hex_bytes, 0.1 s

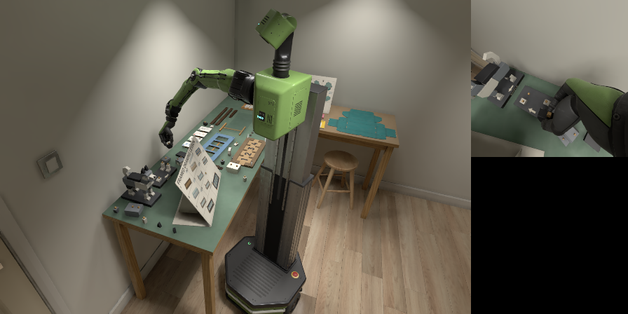R -372 896 1416, 34 72 -60, -85 51 12, 7, tips 16 30 124, 16 59 125, 7 45 62, -10 43 56. Base. Camera 1072, 1 57 82, 100 -2 0

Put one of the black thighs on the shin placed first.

7FD7FC7FD800800800FFF8008008008008008008008008008008008008B1801820
